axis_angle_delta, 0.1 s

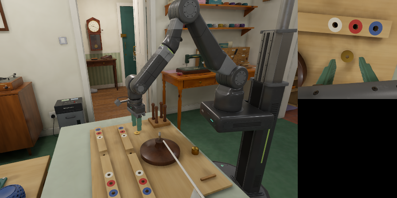R 578 83 54, 0 0 -100, 42 -91 0, 48. Base. Camera 569 852 470, -7 -94 -33, -100 8 -3

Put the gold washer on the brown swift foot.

position: 0.1 0.0 -1.7
base: 0.0 0.0 0.0
